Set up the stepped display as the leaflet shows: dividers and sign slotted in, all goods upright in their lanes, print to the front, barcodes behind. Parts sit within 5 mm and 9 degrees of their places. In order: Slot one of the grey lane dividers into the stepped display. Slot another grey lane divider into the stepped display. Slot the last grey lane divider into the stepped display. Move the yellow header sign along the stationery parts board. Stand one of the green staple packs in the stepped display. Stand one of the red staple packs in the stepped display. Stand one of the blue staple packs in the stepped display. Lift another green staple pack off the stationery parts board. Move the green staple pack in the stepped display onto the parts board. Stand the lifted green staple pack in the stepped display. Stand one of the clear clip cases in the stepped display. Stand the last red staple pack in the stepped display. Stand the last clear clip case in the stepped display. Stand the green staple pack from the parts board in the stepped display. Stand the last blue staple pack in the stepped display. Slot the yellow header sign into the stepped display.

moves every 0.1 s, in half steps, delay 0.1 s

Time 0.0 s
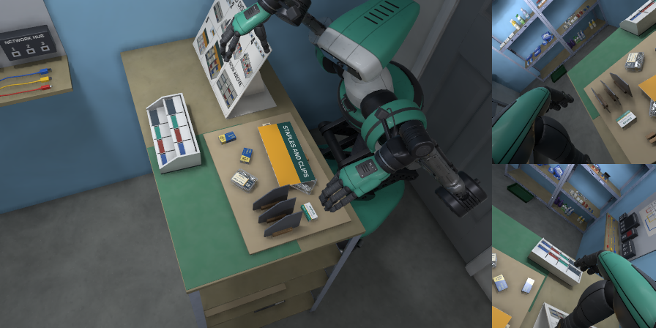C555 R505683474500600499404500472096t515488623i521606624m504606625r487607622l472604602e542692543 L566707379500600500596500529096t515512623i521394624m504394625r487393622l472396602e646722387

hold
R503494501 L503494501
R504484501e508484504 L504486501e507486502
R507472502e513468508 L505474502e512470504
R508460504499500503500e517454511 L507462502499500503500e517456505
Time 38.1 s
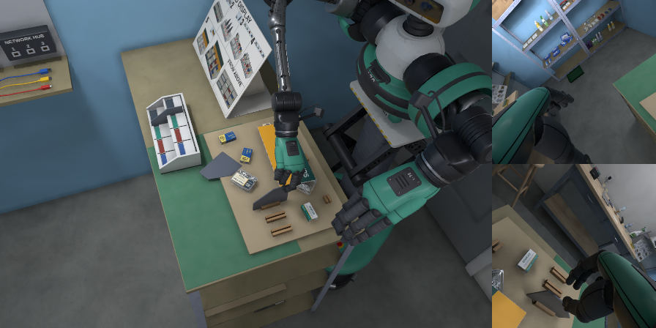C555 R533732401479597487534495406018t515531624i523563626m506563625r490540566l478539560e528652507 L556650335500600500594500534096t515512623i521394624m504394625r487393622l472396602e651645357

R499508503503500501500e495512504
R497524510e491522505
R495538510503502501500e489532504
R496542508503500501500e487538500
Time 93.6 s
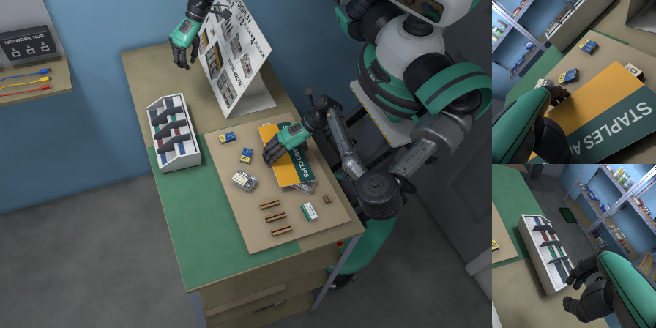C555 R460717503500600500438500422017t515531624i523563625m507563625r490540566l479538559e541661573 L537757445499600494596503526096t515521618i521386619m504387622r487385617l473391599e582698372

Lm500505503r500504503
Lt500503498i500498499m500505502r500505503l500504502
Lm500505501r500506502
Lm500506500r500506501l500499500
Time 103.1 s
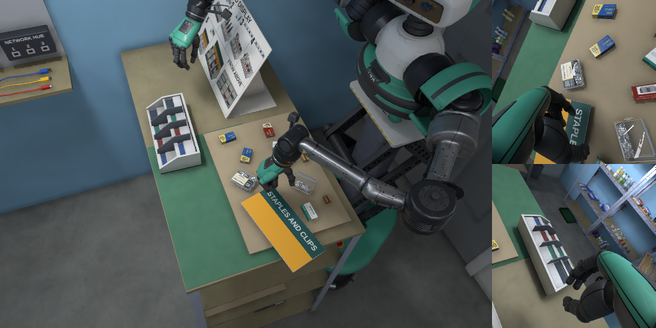C555 R460717503500600500438500422017t515531624i523563625m507563625r490540566l479538559e541662573 L530741407543590491588456481032t515486625i515422626m506456574r490460566l479461560e598682356

L500500555517546483500t500495499i500507499m500500499r500500499l500500499
L499500558520546484500t500500499i500501500m500501500r500500499l500501500
L499500558523546486500t500499500m500500501e459512534
L499502558525546487500m500500501r500500501e461514535
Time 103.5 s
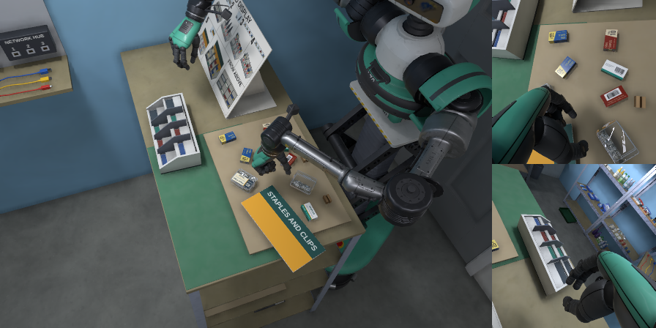C555 R460717503500600500438500422017t515531624i523563625m507563625r490540566l479538559e541662573 L530741419550585486569451447024t515481624i515427625m506456573r490460566l479461559e589685362

L499500558526546491500e464518536
L501500557529546492500e465526538
L500498555529544492500e469524539
L500500555532542493500e470524540
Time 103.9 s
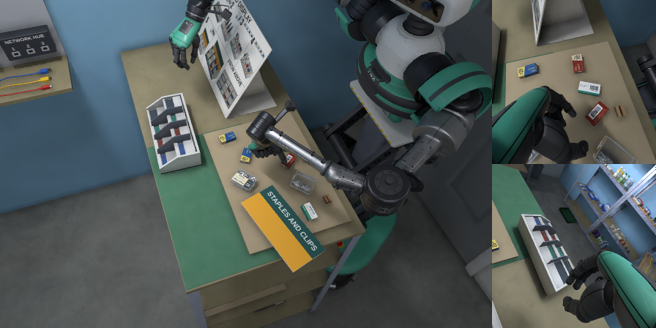C555 R460717503500600500438500422017t515531624i523563625m507563625r490540566l479538559e541662573 L530741432552584485542459419026t515482624i515425625m506456574r490460566l479461560e581689370

L500502555533540497500
L500506555535540496500
L502510552535538498500
L501512546532532499500
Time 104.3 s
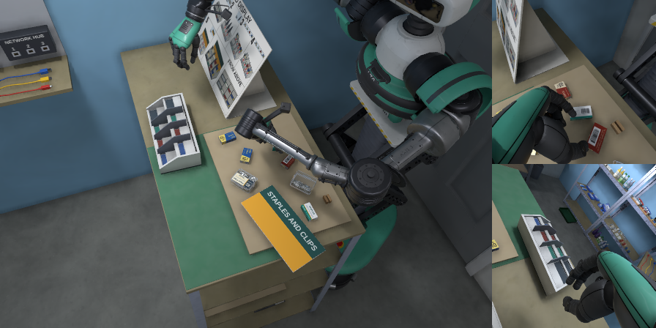C555 R460717503500600500438500422017t515531624i523563625m507563625r490540566l479538559e541662573 L530742444551585489512480403026t515482624i515425625m506456574r490460566l479461560e574695379

L500510536525524500500
L500506523517514500500
L501504510509506501500
hold
